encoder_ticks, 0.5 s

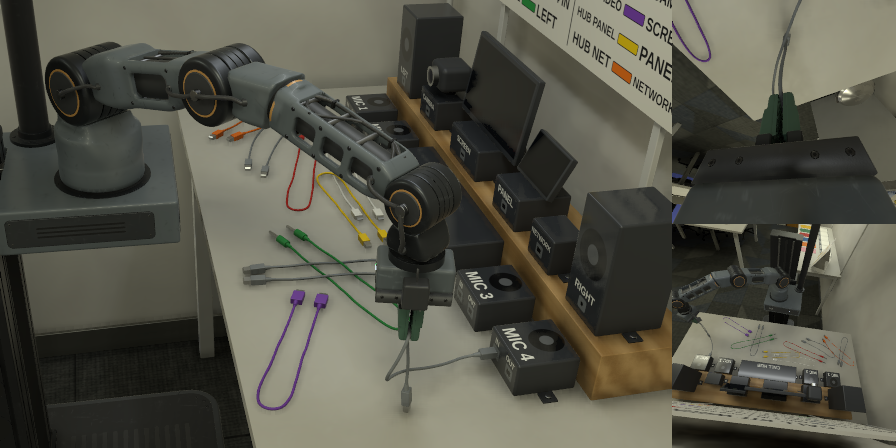R joints 52 67 36 0 76 -128, 452 -503 180, -1 0 -100, 97 -24 -1, 4. Torso joints 541. Base. Camera 138 -1391 889, 20 83 -51, 98 -21 4
2640,2813,2463,2045,2918,590,4,541,0,0,2048

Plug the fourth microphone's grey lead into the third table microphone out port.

2670,2779,2649,2045,2765,595,0,541,0,0,2048
